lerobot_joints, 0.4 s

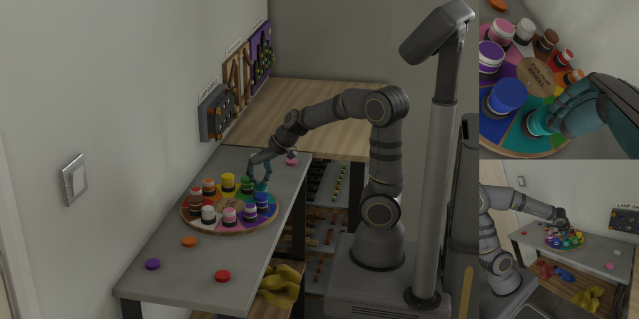R joints 0 -5 -33 124 36 36 -66, 414 -140 70, 1 0 -100, 99 13 1, 4, tips 14 32 102, 18 47 103, 3 51 103. Torso joints 447. Base. Camera -4 1459 952, 26 -86 -44, -96 -27 -4
{"j1.pos": -0.2, "j2.pos": -5.0, "j3.pos": -32.7, "j4.pos": 124.0, "j5.pos": 36.4, "j6.pos": 36.1, "j7.pos": -66.0, "grip.pos": 5, "thumb_x.pos": 13.6, "thumb_y.pos": 32.4, "thumb_z.pos": 102.1, "index_x.pos": 17.6, "index_y.pos": 47.0, "index_z.pos": 103.5, "middle_x.pos": 3.4, "middle_y.pos": 50.7, "middle_z.pos": 103.5, "t1.pos": 447.4, "forward.pos": 0.0, "left.pos": 0.0, "turn_left.pos": 0.0}

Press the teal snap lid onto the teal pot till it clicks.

{"j1.pos": -0.4, "j2.pos": -3.0, "j3.pos": -33.5, "j4.pos": 125.2, "j5.pos": 40.0, "j6.pos": 34.8, "j7.pos": -69.9, "grip.pos": 0, "thumb_x.pos": 13.6, "thumb_y.pos": 39.4, "thumb_z.pos": 100.5, "index_x.pos": 17.0, "index_y.pos": 43.0, "index_z.pos": 102.0, "middle_x.pos": 3.3, "middle_y.pos": 47.9, "middle_z.pos": 103.3, "t1.pos": 446.0, "forward.pos": 0.1, "left.pos": -0.1, "turn_left.pos": 0.0}
